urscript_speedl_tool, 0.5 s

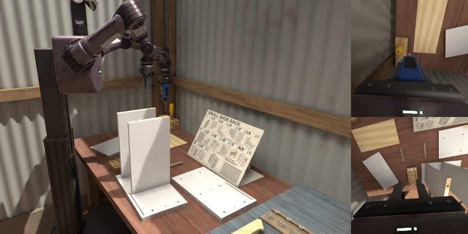R -149 284 1376, 0 100 0, 49 0 -87, 36. L -73 422 1887, 0 100 -2, -82 -1 -57, 42. Base. Camera 711, 0 31 95, 100 -1 0

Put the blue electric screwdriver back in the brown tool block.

speedl(in_tool([0.001, -0.001, 0.000, 0.00, 0.00, 0.00]), a=5) # right
rq_move(172) # right
speedl(in_tool([-0.118, -0.086, 0.039, 0.01, -0.01, 0.00]), a=5) # left
rq_move(181) # left
set_base([0.000, 0.000, 0.000])
